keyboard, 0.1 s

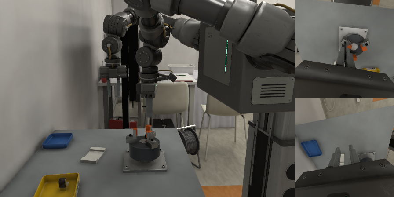R -147 254 1085, 0 100 0, 99 0 10, 26. L 6 286 895, 1 100 0, -10 0 -99, 4. Base. Camera 457, 0 25 97, 100 0 0

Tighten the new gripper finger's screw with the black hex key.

L> w1 e12 x4
